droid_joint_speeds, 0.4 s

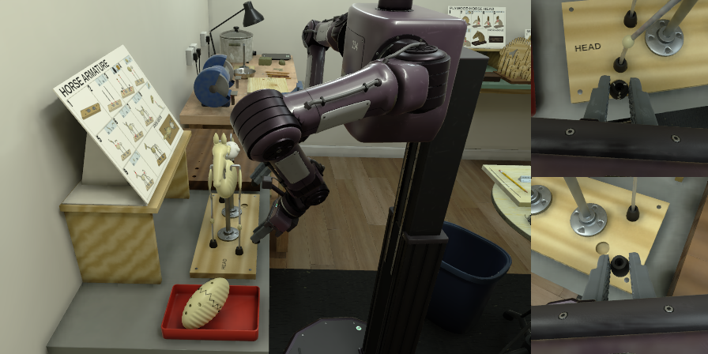R joints 48 79 -124 124 33 -23 -124, 342 -233 54, 67 29 -69, 40 -92 0, 20. L joints 85 23 -146 124 -5 -67 -47, 350 68 55, 61 -18 -77, -28 -96 0, 20. Torso joints 894. Base. Camera 390 921 705, -6 -87 -49, -100 6 2

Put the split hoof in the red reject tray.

[-0.08, -0.35, 0.00, -0.21, 0.10, -0.07, 0.01, 1.00, -0.39, 1.06, 0.04, 0.03, 1.23, 0.47, -1.87, 1.00, 0.003, 0.000, 0.000, 0.000]
